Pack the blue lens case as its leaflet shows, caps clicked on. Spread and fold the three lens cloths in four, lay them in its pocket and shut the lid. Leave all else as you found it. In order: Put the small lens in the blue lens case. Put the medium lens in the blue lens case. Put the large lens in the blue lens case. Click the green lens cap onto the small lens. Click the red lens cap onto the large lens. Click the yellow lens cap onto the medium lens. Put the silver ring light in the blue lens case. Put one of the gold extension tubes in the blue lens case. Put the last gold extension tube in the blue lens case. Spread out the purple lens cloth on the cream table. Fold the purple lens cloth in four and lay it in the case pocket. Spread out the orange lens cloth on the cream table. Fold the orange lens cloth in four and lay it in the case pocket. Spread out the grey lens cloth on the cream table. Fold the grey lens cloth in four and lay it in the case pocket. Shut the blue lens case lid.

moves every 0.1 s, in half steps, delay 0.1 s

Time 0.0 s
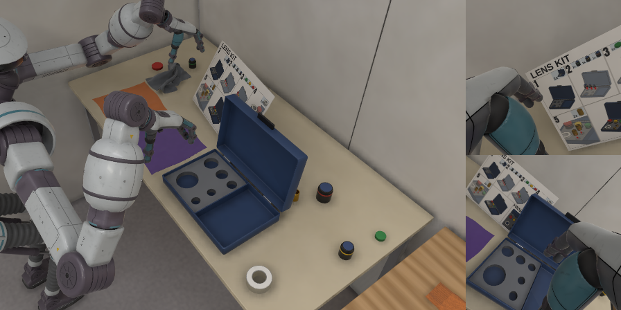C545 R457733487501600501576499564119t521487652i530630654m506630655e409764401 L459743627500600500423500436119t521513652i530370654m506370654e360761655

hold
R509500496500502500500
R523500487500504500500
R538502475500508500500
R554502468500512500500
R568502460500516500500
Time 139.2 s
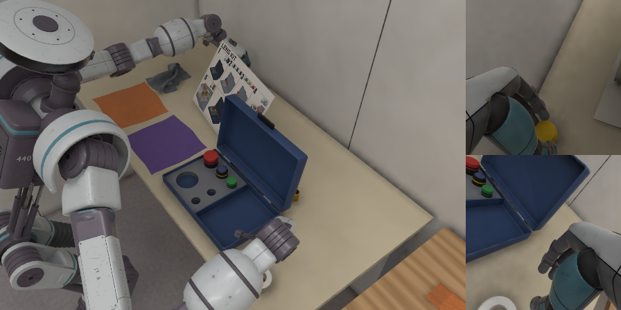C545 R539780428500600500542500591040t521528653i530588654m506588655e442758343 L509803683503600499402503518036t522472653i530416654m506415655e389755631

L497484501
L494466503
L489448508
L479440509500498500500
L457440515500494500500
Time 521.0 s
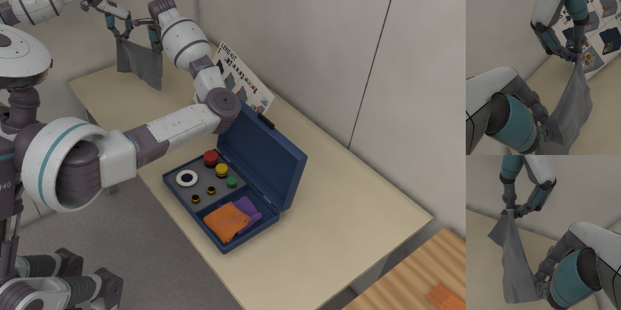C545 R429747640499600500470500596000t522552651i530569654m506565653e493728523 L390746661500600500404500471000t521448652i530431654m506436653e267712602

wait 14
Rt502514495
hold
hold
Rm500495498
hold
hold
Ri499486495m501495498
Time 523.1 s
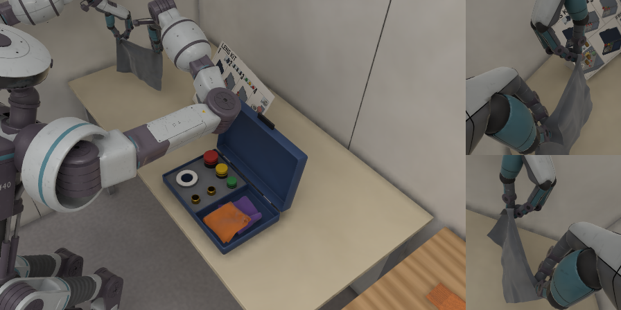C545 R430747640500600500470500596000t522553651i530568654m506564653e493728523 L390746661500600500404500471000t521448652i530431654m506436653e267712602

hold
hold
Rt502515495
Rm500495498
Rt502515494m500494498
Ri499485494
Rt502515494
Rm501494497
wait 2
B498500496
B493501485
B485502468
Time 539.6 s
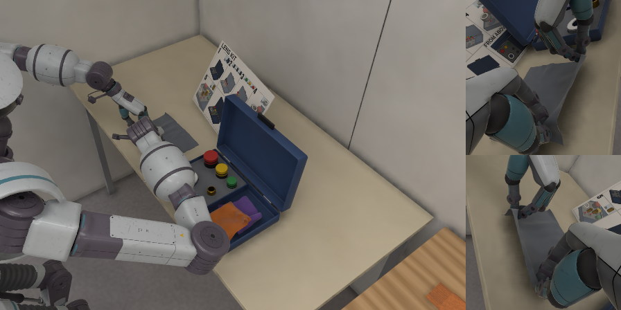C545 R433801545500600500517500599000t521554652i529568655m506564654e485764419 L410801582500600500401500517000t521448652i530431654m506436653e273725595

R497510496 L497512501
R496512495 L496514503
R494516494503500499500 L498516504499498497500
R494518494e499506490 L498516504499496497500
R496516495503500499500 L497512501499496497500
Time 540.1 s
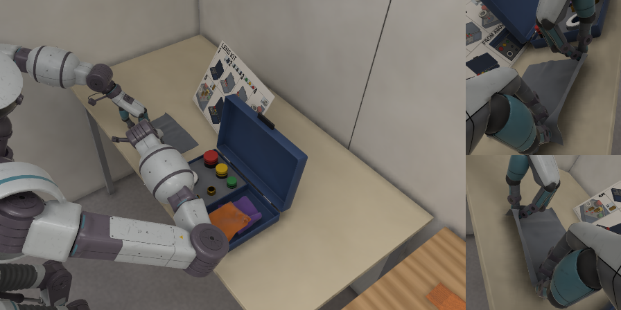C545 R432804544500600501517499599000t521554652i529568655m506564654e485766418 L409804582501600500401501516000t521448652i530431654m506436653e272726595

R497512496503500499500 L497510501499496497500
R497512496503500499500 L499508502499498497500
R499508497503500499500 L499504502
L499502502501500498500
hold
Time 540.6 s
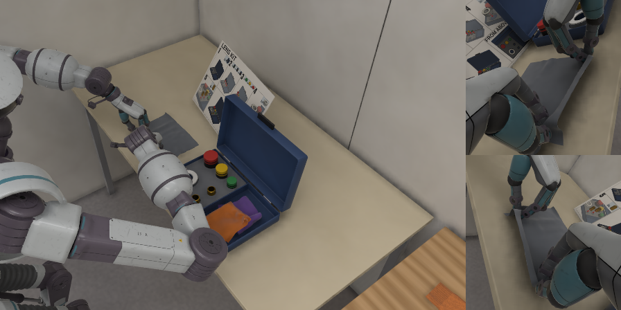C545 R431807543501600503517497599000t521554652i529568655m506564654e484767416 L409807582503600499401503514000t521448652i530431654m506436653e271726595

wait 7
Rt502512495i500488495m500496498 Lt502487495i500511496m500501499
Rt501498499i501499498m500506499 Lt501501499i500500499m500492501
Rt500483501i501512500m500515500 Lt500516501i500488500m500484501
Rt500478502i500516500m501515500 Lt500521502i500484501m500481502
Rt499480502i500516501m500516501 Lt500520502i500485501
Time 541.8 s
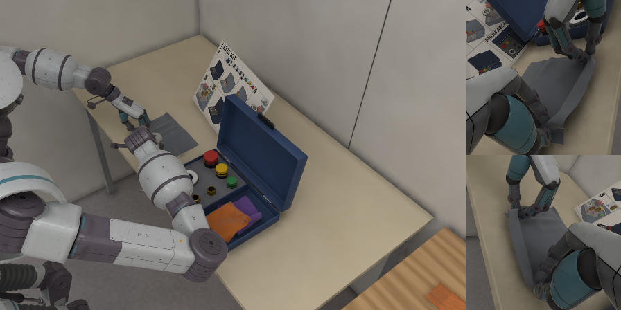C545 R431807543501600503517497599008t522545652i530574654m506574653e484767416 L409807583503600499401504514010t522455652i530425654m506424654e271726595

Rt500490501m500509501 Lt500510500i500493500
Ri500502500 Lt500503500m500498500
hold
hold
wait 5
R502494501500502500500t500497500i500503500m500503500
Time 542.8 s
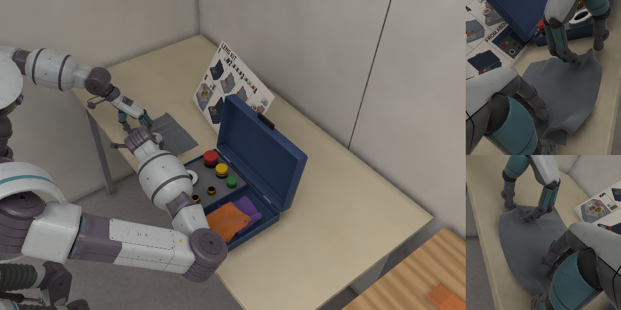C545 R431807543501600503517497599034t521530653i530585654m506585655e484767416 L409807583503600499401504514034t521469653i530415654m506415655e271726595

R503486504499504502500t500494500i500507500m500507500 L500498500
R503478506497504501500t500491500i500510500m500510500 L501496498499498497500
R503474506497506501500t500489500i500511500m500511500 L499494497
R506478510498510499500 L499494497500500496500
R509486512498512499500 L501494498
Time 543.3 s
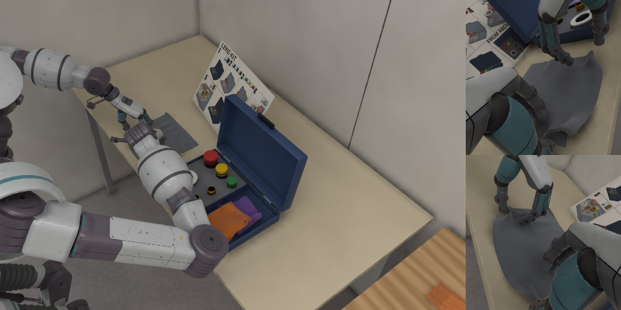C545 R432803544500600502520498598053t521522653i530595654m506595655e484766418 L409806582505600499401505513034t521469653i530415654m506415655e270726594

R511492513500514500500 L498496499499500497500
R512494511500516500500 L498494499499500497500
R512494511500514500500 L499494497500500496500
R511494513498514499500e498494520 L500494496500500496500
R511494513498516499500e499494522 L500496496499500497500
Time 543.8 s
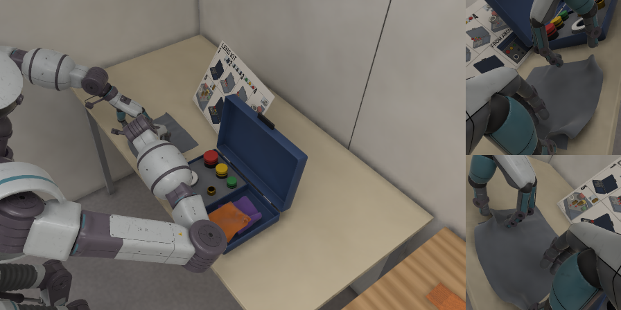C545 R435801547500600501533499595061t521517653i530599654m506599655e483766422 L409804582508600499401508513034t521469653i530415654m506415655e269726594

R511494513500516500500 L500496496499500497500
R512496511500514500500 L501498494499500497500
R512494511498514499500 L502498492500500496500
R511494513498514499500 L502500492500500496500
R511494513500514500500 L502500492499500497500
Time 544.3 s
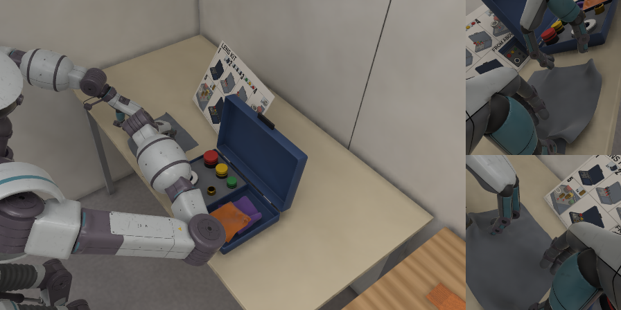C545 R438799550500600500546500589061t521517653i530599654m506599655e483766428 L409803580511599499402511513034t521469653i530415654m506415655e267725593

R511498513500516500500 L502502492499500497500
R512502511500516500500 L502504492499500497500
R514504512501514498500 L501506494
R514506512501514498500 L500508496
R512506511498514499500 L499510497
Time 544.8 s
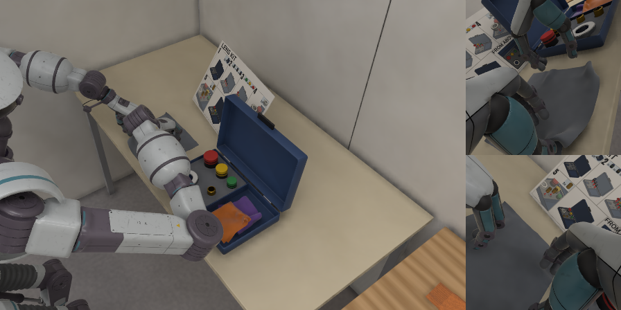C545 R442799554500600500559500581061t521517653i530599654m506599655e481767432 L410804578513599498402514513034t521469653i530415654m506415655e267726593

R513506514498514499500 L498510499
R511506513501514498500 L500508500
R510506508501510498500 L500506500
R508502507500508500500e500496509 L501504498
R506500506500506500500 L501504498
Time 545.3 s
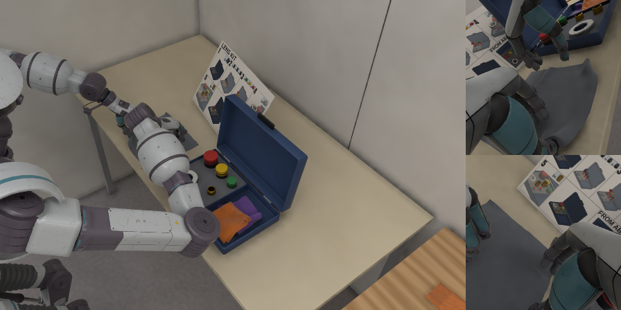C545 R445801557500600500568500574061t521517653i530599654m506599655e479769436 L410807578513599498402514513034t521469653i530415654m506415655e267727593

L500502500
R500502500
hold
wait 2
L500502500
L500504500
